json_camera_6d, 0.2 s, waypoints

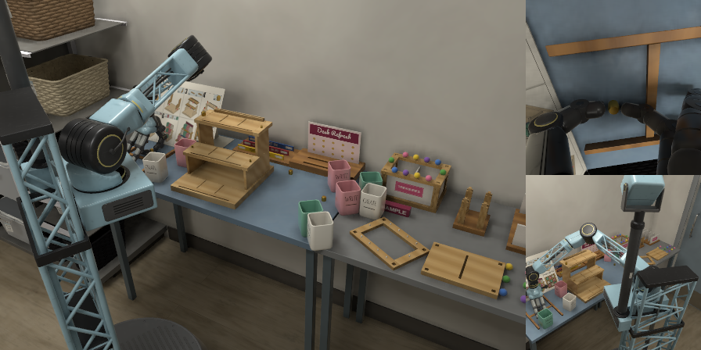R -500 -106 2155, -1 87 48, -66 36 -66, 24, tips 0 -25 157, 30 121 160, 0 22 160, -30 125 157. Base. Camera 1020, -3 -85 -52
{"arm": {"position": [-0.500, -0.106, 2.155], "rotation": [0.753, 0.325, -0.572, -0.658, 0.359, -0.662], "gripper": 0.024, "thumb": [0.000, -0.025, 0.157], "index": [0.030, 0.121, 0.160], "middle": [0.000, 0.022, 0.160], "ring": [-0.030, 0.125, 0.157]}, "base": [0.000, 0.000, 0.000]}

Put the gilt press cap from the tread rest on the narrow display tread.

{"arm": {"position": [-0.500, -0.105, 2.154], "rotation": [0.753, 0.325, -0.572, -0.658, 0.353, -0.666], "gripper": 0.017, "thumb": [0.000, -0.022, 0.158], "index": [0.030, 0.125, 0.156], "middle": [0.000, 0.017, 0.160], "ring": [-0.030, 0.125, 0.157]}, "base": [0.000, 0.000, 0.000]}
